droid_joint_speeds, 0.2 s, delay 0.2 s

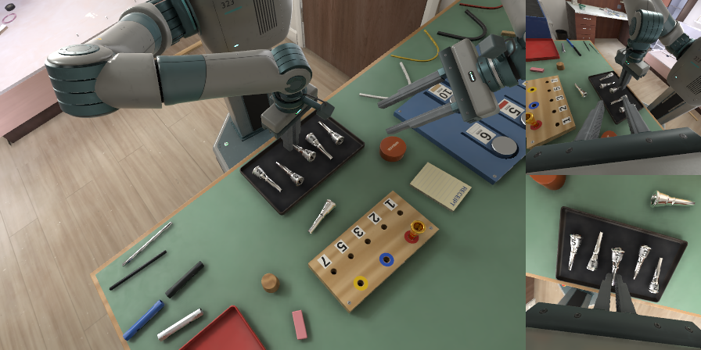R joints 119 25 -112 114 -64 75 -119, 495 -91 40, -9 -4 -100, 31 -95 1, 10. L joints 102 28 -93 63 -28 91 -56, 641 66 182, -42 -68 -60, -90 26 35, 44. Torso joints 545. Camera 944 -270 735, -50 9 -86, 45 88 -17

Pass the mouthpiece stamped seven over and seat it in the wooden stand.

[0.24, -0.24, -0.09, 0.06, -0.45, -0.16, 0.72, 1.00, -0.05, 0.17, -0.03, 0.30, 0.14, -0.44, 0.42, 0.66, 0.000]
